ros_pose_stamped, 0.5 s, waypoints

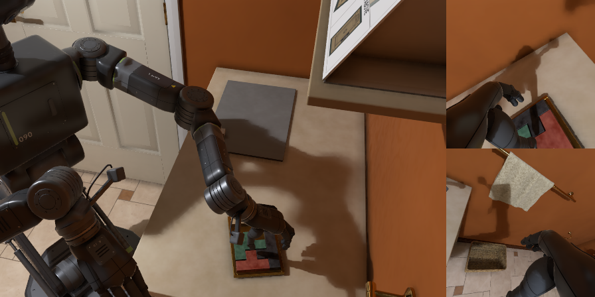R 598 -139 257, 0 0 -100, 100 0 0, 96, tips 15 -12 123, 21 106 124, 4 106 125, -13 107 122, -28 104 102. L 672 223 52, 2 3 -100, -70 -71 -4, 67, tips 15 -6 124, 23 -88 126, 6 -88 126, -10 -40 66, -21 -40 60. Base. Camera 984 -307 970, -48 54 -69, 75 66 0
right_pose: {position: {x: 0.5981, y: -0.1390, z: 0.2574}, orientation: {x: -0.707, y: -0.707, z: 0.001, w: 0.001}}
right_gripper: {position: 0.0960}
right_thumb: {thumb_x: 0.0149, thumb_y: -0.0120, thumb_z: 0.1231}
right_index: {index_x: 0.0211, index_y: 0.1056, index_z: 0.1242}
right_middle: {middle_x: 0.0039, middle_y: 0.1063, middle_z: 0.1253}
right_ring: {ring_x: -0.0125, ring_y: 0.1067, ring_z: 0.1216}
right_little: {little_x: -0.0282, little_y: 0.1043, little_z: 0.1022}
left_pose: {position: {x: 0.6723, y: 0.2230, z: 0.0517}, orientation: {x: -0.924, y: 0.381, z: -0.004, w: 0.019}}
left_gripper: {position: 0.0665}
left_thumb: {thumb_x: 0.0153, thumb_y: -0.0064, thumb_z: 0.1245}
left_index: {index_x: 0.0234, index_y: -0.0878, index_z: 0.1256}
left_middle: {middle_x: 0.0060, middle_y: -0.0880, middle_z: 0.1257}
left_ring: {ring_x: -0.0097, ring_y: -0.0404, ring_z: 0.0657}
left_little: {little_x: -0.0212, little_y: -0.0396, little_z: 0.0596}
base: {forward: 0.0000, left: 0.0000, turn_left: 0.000}

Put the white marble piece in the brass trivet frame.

right_pose: {position: {x: 0.5981, y: -0.1391, z: 0.2574}, orientation: {x: -0.707, y: -0.707, z: 0.001, w: 0.000}}
left_pose: {position: {x: 0.6645, y: 0.2265, z: 0.0578}, orientation: {x: -0.929, y: 0.369, z: -0.006, w: 0.017}}
left_gripper: {position: 0.0747}
left_thumb: {thumb_x: 0.0153, thumb_y: 0.0001, thumb_z: 0.1245}
left_index: {index_x: 0.0234, index_y: -0.0938, index_z: 0.1256}
left_middle: {middle_x: 0.0060, middle_y: -0.0940, middle_z: 0.1257}
left_ring: {ring_x: -0.0097, ring_y: -0.0405, ring_z: 0.0657}
left_little: {little_x: -0.0209, little_y: -0.0396, little_z: 0.0597}
base: {forward: 0.0000, left: 0.0001, turn_left: 0.000}
